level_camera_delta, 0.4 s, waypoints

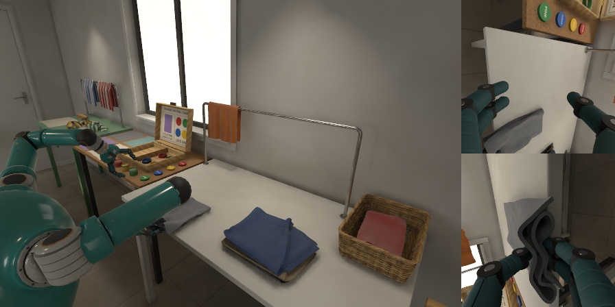R -298 670 891, 57 49 66, -33 87 -37, 1, tips 0 -10 146, 12 8 147, -12 7 147. L -497 492 1103, 41 77 49, 50 -64 58, 79, tips 0 49 146, 12 -48 147, -12 -48 146. Base. Camera 695, 0 36 93, 100 0 0

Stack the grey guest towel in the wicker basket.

R504481504499500501499t500535477i500473484m500473485 L500500500500500500501t500500500i500499500m500500500 B500500500
